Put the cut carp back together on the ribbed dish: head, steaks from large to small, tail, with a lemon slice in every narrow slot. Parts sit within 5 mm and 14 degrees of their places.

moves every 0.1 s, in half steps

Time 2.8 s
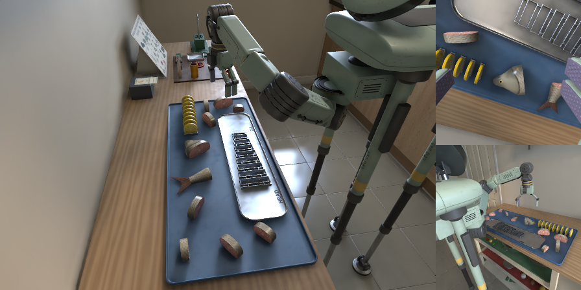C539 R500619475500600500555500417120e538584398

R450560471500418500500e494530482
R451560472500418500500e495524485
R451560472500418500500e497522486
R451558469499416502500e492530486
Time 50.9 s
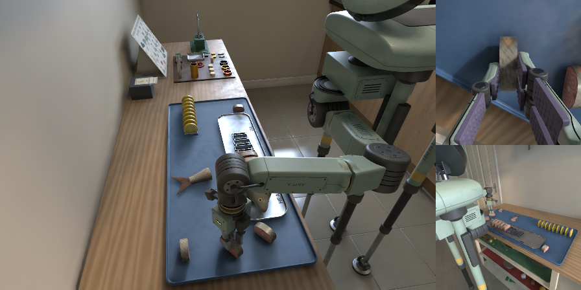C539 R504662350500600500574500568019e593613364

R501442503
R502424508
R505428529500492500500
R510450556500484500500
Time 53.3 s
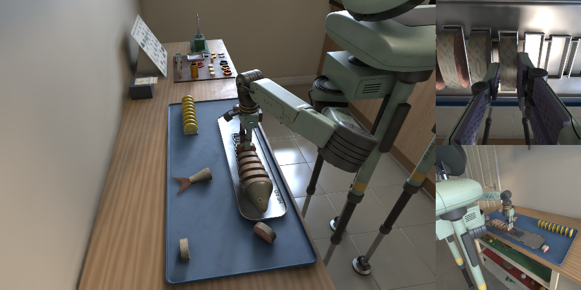C539 R523658446500600500487500599019e572602370

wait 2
R500500500
R500504500
R500506500
R500510500
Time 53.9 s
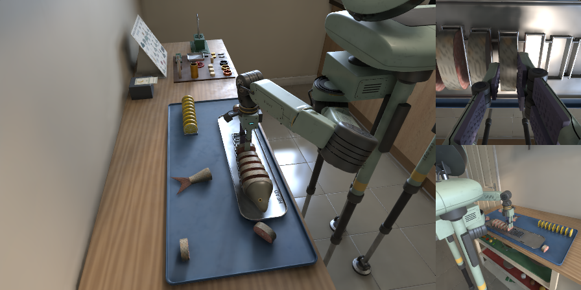C539 R523659446500600500487500599019e572602370

R500510500
R500510500499500502500
R500510500
R500510500
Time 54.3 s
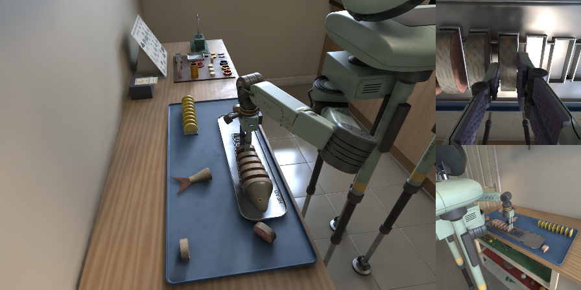C539 R523661446500600500487500599019e572603370

R500508500
R500504500
hold
hold
R500500500500500500510
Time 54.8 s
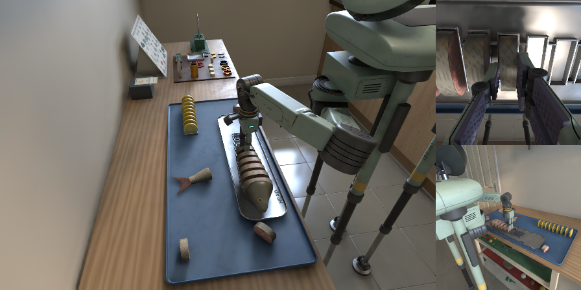C539 R523662446500600500487500599019e572603370

R500500500500500500505
hold
hold
hold
hold
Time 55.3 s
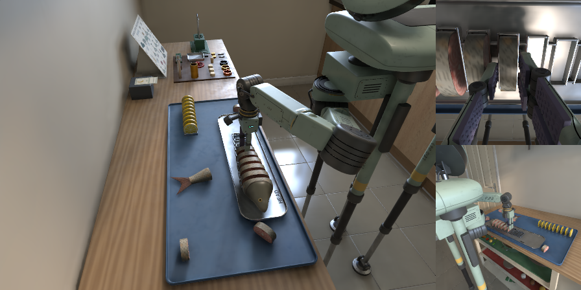C539 R523662446500600500487500599024e572603370

R500486500
R499470497500502500500
R501452487500504500500
R501444468500508500500
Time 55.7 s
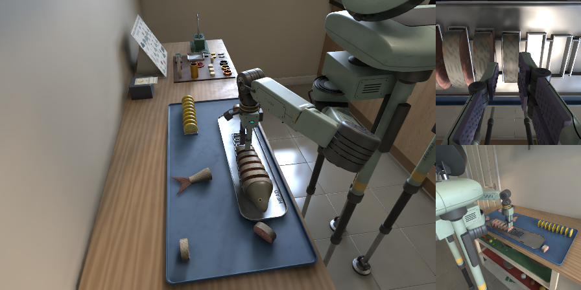C539 R523655444499600500489500599024e574601370

R502454436500518500500
R503476403501530498510
R505492378499538497500e598534478
R504500368498542499500e610506493
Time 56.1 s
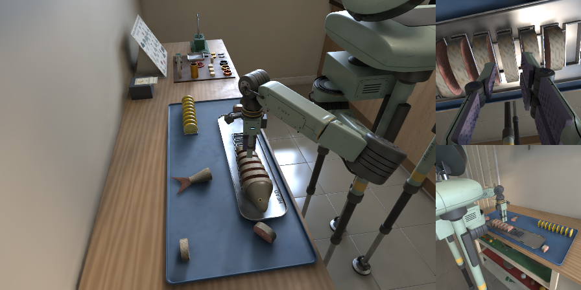C539 R524651424500600501510499600033e588607366

R506500365497542501500e607494503
R505500367497540501500e590498506
R506500365498542499500e577490512
R505500362498542499500e559496511
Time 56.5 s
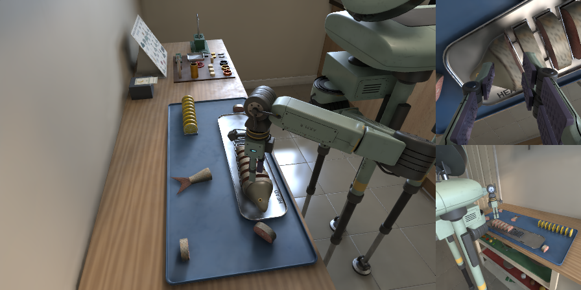C539 R525650400500600501535499594034e607607367

R506500365497542501500e544502509
R504502368497540501500e532494508
R506500377497538501500e520498505
R505500393497532501500
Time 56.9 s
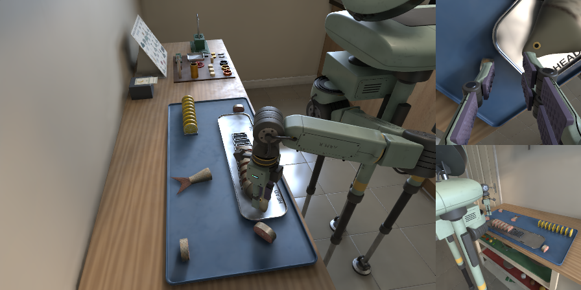C539 R526650371500600501562499579034e614606368

R505502420497524501500
R502502452497516501500e499494502
R500500477e500484504
hold
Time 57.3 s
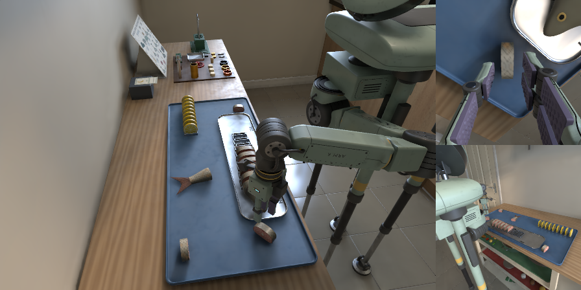C539 R526650362500600500569500572034e615607368

hold
hold
R502512497
R507526493
R512546489
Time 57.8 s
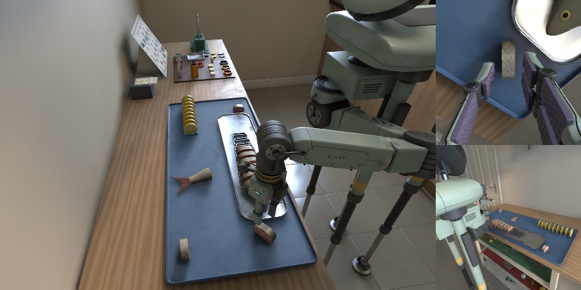C539 R527653362500600500569500573034e616608368

R515560488
R511558490
R505540496500500500481
R500520500
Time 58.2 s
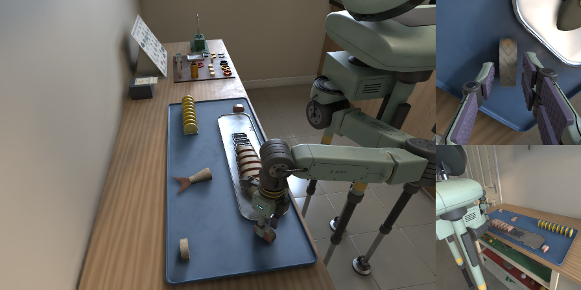C539 R529663360500600500569500572033e618613368

R500510500
hold
hold
hold
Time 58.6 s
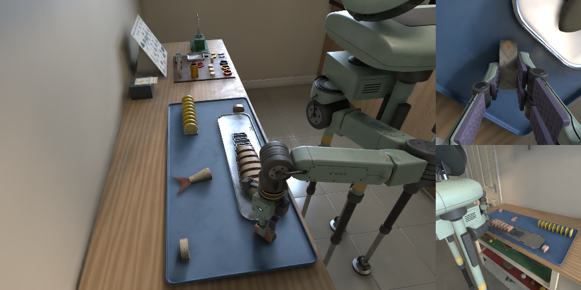C539 R529664360500600500569500572019e618614368

hold
R500502500500500500495
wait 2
R500488500
R500472500
R500444500
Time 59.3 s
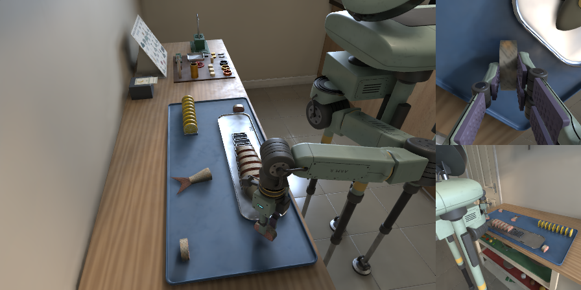C539 R529661360500600500569500572018e618613368

R499426506
R498430527501494498500
R495446553500484500500
R493472587498476499500
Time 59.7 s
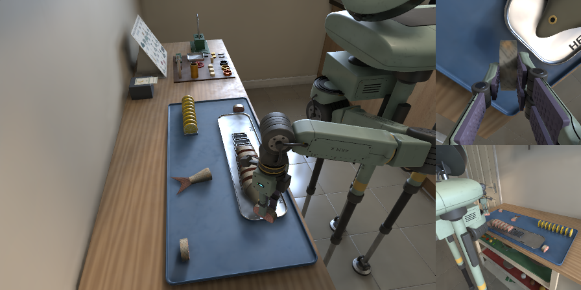C539 R528648367500600500563501577018e617605369

R491490610500470500500
R491498621503468499500
R490500623503468499500
R489500627503466499500e467468503
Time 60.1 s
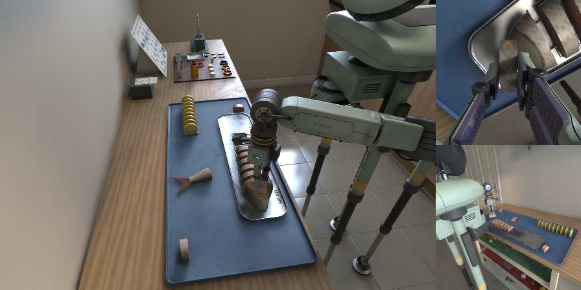C539 R526647388500600499547501588018e614598371

R491500629502466501500e455486496
R490500630502464501500e441492492
R489502627503466499500e425502489
R488500629503466499500e408504490
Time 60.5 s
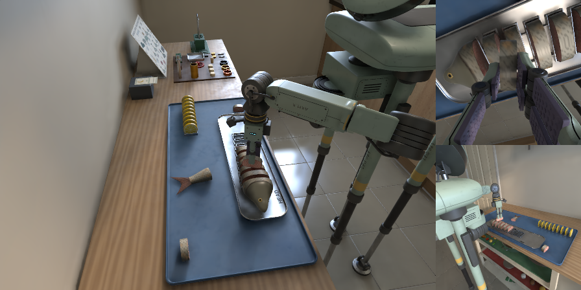C539 R524647418500600499521501598018e602595370

R489500627503466499500e397504495
R490500630502466501500e383502503
R490502626502466501500e377500513
R493506611503470499500e383506517
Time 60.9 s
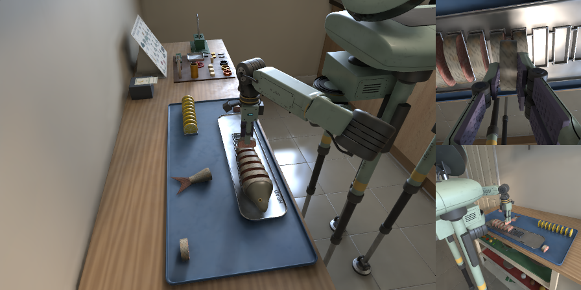C539 R522647443500600499498501600018e579594371

R494514593503474499500e401504523
R494536562502482501500e420532512
R496556533502492501500e446548500
R497554512
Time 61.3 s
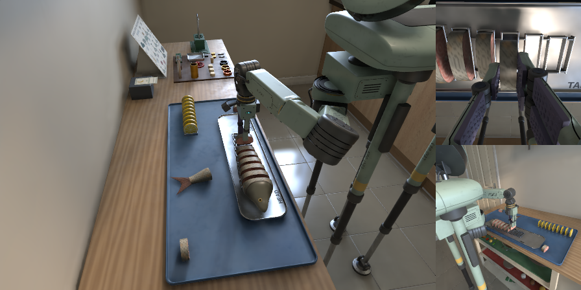C539 R522656454500600500487500599018e563599374

R500540504
R500518500
hold
hold
R500500500
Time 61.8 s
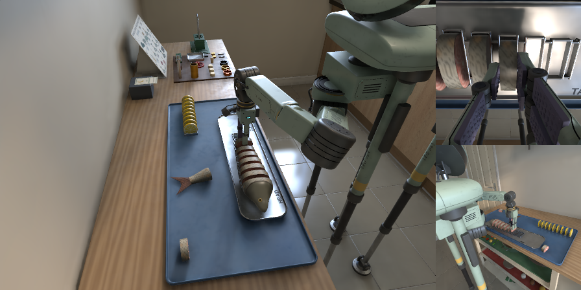C539 R522659454500600500487500599018e561602373

hold
R500502500
R500504500
R500508500
R500510500
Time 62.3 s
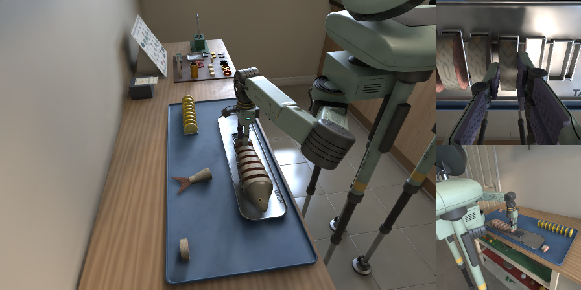C539 R522660454500600500487500599018e561602373

R500512500
R501512498
R500510500
R500508500
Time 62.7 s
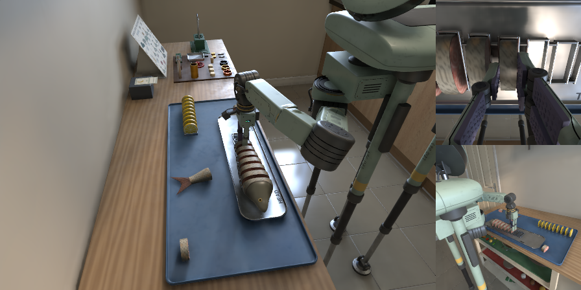C539 R522663454500600500487500599018e561603373

R500506500
hold
hold
R500502500500500500510
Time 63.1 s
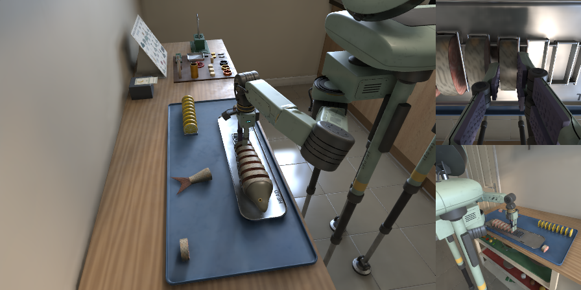C539 R522663454500600500487500599019e561603373

R500502500500500500505
hold
hold
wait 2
R500488500
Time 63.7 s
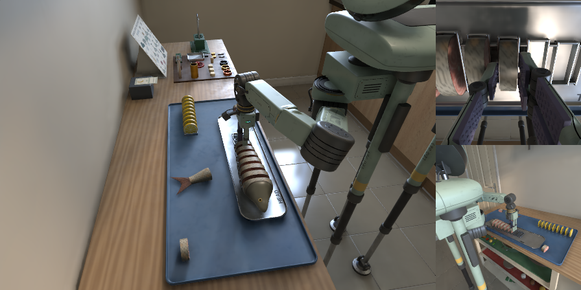C539 R522663454500600500487500599024e561603373

R501472498
R496452491
R490444478500506500500
R476454452500520500500
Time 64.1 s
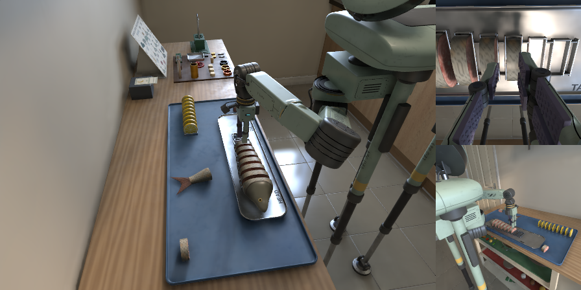C539 R520654451499600500490500600024e564601373

R464472426500534500510
R452488402499542497500e540540473
R450496391498546499500e545524481
R447500387497548501500e552496488
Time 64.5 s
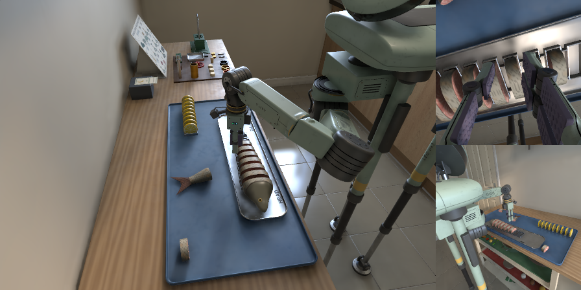C539 R511651432500600501520499598034e571607368

R447500385499548502500e543496491
R447500387499548502500e529500495
R445500384497548501500e520494498
R445500384497548501500e506502499
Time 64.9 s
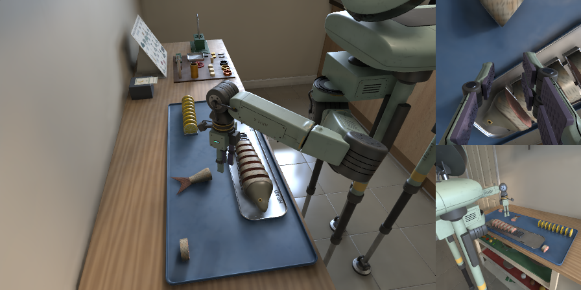C539 R500651408501600501551499586034e578607367

R447498387497548501500e497508498
R446500389499548502500e493492503
R444500385497548501500e487488506
R446498386496548502500
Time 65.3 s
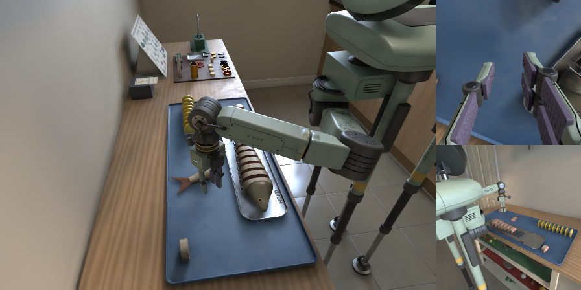C539 R489651386501600501577499564034e576606367

R447500387498548503500
R445500384499550502500
R446500389497548501500
R452500402497542501500
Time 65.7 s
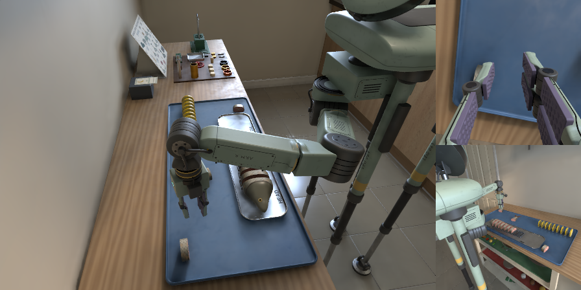C539 R478650363501600501594499535034e567609369

R459502414497536501500
R471502440496526502500
R480500464496516502500
R489500484
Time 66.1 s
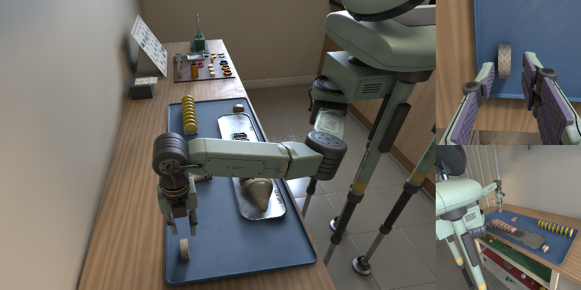C539 R473650352500600501598500519034e559610372

R496500495
hold
hold
R499512494
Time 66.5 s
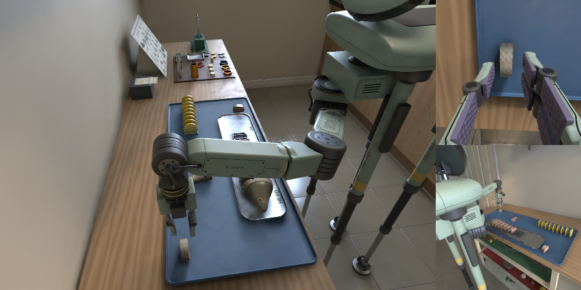C539 R473650351500600500598500519034e559610372

R499528490500502500500
R501550484
R500560481
R500556486
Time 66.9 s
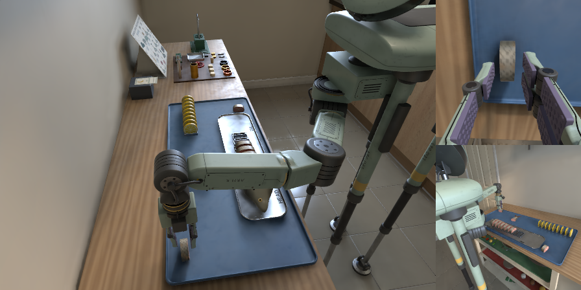C539 R473661348500600500598500518034e559614371

R499542494500502500481
R500522500
R500510500
R500502500
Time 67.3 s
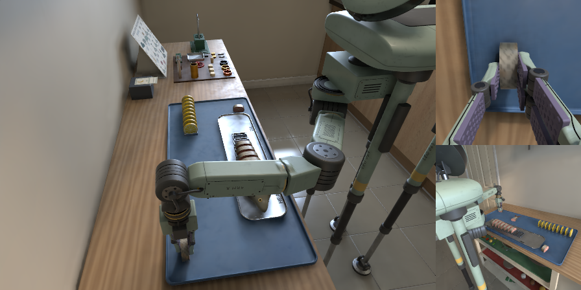C539 R473665348500600500599500517020e559617370

hold
hold
R500502500500500500495
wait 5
R499490502
R501476503
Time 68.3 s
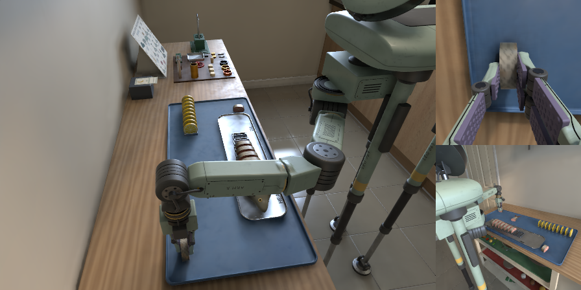C539 R473665348500600500599500517018e559617370

R502448504
R505432510500496500500
R512436533500488500500
R524458560500476500500
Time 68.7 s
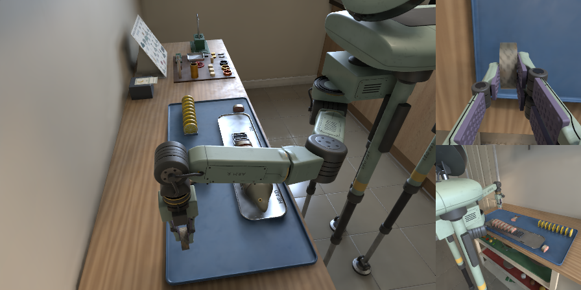C539 R474653351500600500598500521018e560611371

R536480586500466500500
R543492605503460499500
R546500616503456499500
R547500618503454499500
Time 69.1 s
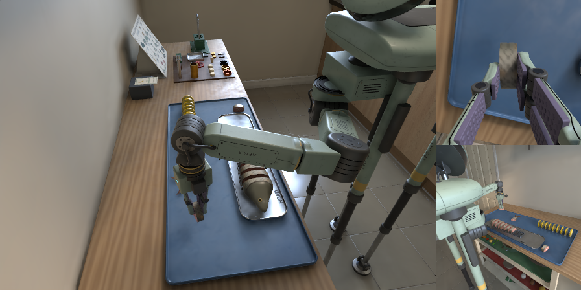C539 R482651371499600499589501546018e571608368

R549500615503456499500
R549500618503456499500
R548500617503456499500
R547500618504454498500
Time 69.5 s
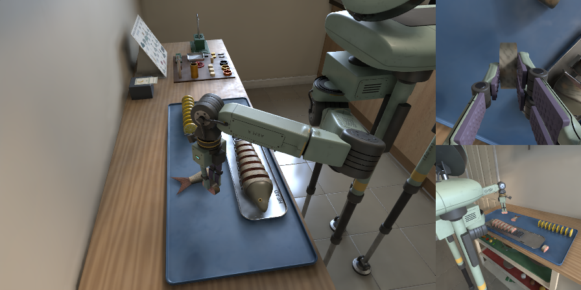C539 R492651394499600499571501571018e577605368

R548500619503454499500
R548500617503456499500
R548500617503456499500
R547500618503456499500e479482511
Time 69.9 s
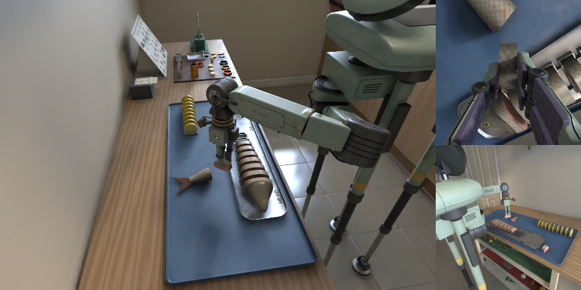C539 R502651418499600499546501589018e578598370

R548500619501454498500e465490511
R548500617503456499500e453502511
R548500617503456499500e445496517
R547502618503456499500e428504521
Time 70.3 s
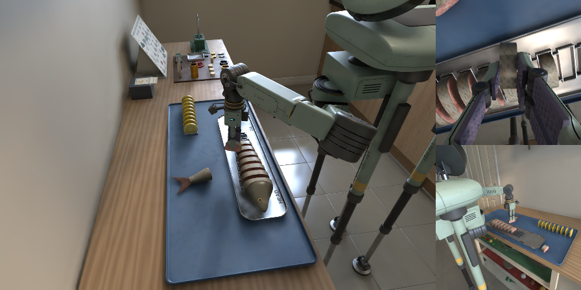C539 R512651442499600499516501599018e570596373

R544502612503458499500e419512525
R538508594503462499500e427510527
R530526570503472499500e445504525
R518542544501484498500
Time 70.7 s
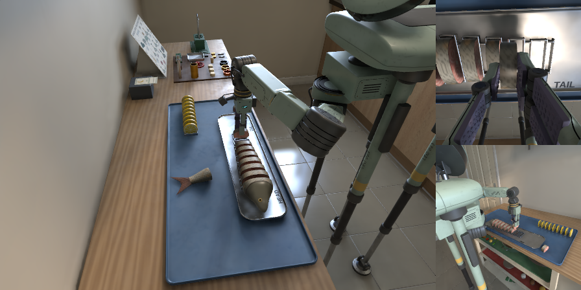C539 R520653461499600499489501599018e555596378

R507544519
R501534506
R500518500502500501500
hold
